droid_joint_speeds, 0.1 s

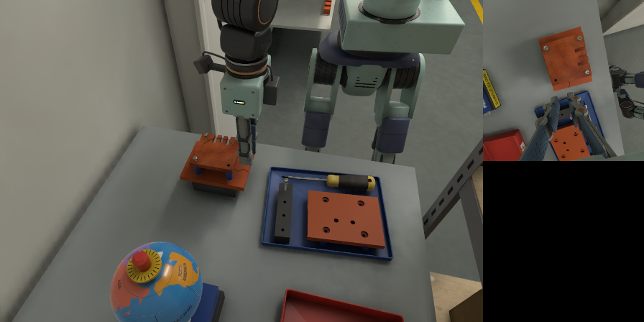R joints 42 40 12 92 -10 48 69, 482 -304 139, 1 0 -100, -99 10 -1, 21. Torso joints 396. Base. Camera 902 -241 589, -65 -12 -75, -14 99 -3

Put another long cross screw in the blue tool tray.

[0.26, 0.25, -0.02, -0.57, 0.01, 0.31, -0.36, 0.85, 0.007, 0.000, 0.000, 0.00]
